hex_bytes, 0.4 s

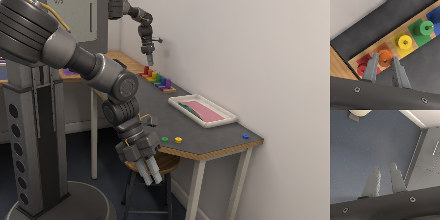R 15 473 623, 48 85 -22, 77 -53 -35, 21. L -45 461 1798, 26 96 -7, -28 1 -96, 25. Base. Camera 563, 4 40 92, 100 -10 0

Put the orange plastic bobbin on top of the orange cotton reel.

800800800800800800CF87CF7FA8C0800800800DD3800800800
